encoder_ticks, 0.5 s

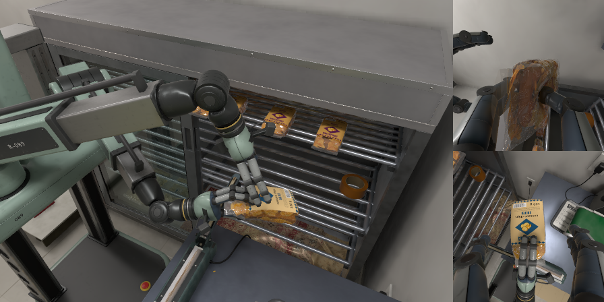R joints -20 108 203 4 -84 80, 695 79 401, 35 20 -91, 50 -87 0, 126, tips 0 -72 146, 12 73 147, -12 73 147. L joints -24 68 76 -125 -59 128, 687 75 309, 89 38 26, 23 10 -97, 7, tips 0 14 144, 12 -10 145, -12 -10 145. Torso joints 685. Camera 865 -420 899, -35 69 -63, 89 45 0
1823,3273,203,2092,1092,2962,126,0,-72,146,12,73,147,-12,73,147,1775,2820,76,631,1377,3502,7,0,14,144,12,-10,145,-12,-10,145,685

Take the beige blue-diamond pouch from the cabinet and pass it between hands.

1815,3184,197,2097,1205,2964,119,0,-72,146,12,70,147,-12,70,147,1775,2820,76,631,1376,3503,0,0,8,141,12,-6,143,-12,-5,143,685
